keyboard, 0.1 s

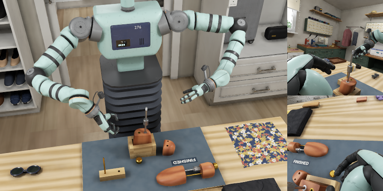R -118 924 964, 71 52 47, 13 56 -82, 12, tips 14 21 90, 14 56 91, 5 37 62. L 172 920 1143, -87 48 5, 21 28 94, 81, tips 13 10 103, 18 -89 104, 3 -89 105. Base. Camera 1153, -1 62 78, 100 1 0

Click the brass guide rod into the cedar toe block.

R> a9 f7 s5 k3 e2 l4
